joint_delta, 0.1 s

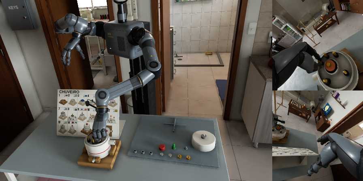R joints 93 48 -59 104 -111 94 -108, 505 24 1291, 0 0 -100, 100 0 0, 96, tips 17 -13 122, 29 106 123, 6 107 125, -18 107 121. L joints 36 53 -45 79 28 -65 72, 681 400 993, 0 1 -100, -81 -59 -1, 0, tips 16 -34 123, 24 -56 125, 6 -45 66, -13 -42 59. Torso joints 805. Camera 1138 1142 1717, -63 -61 -48, -66 74 -8

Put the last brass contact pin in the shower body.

L500500500500500500500503t500503500i500498500m500500499r500499500
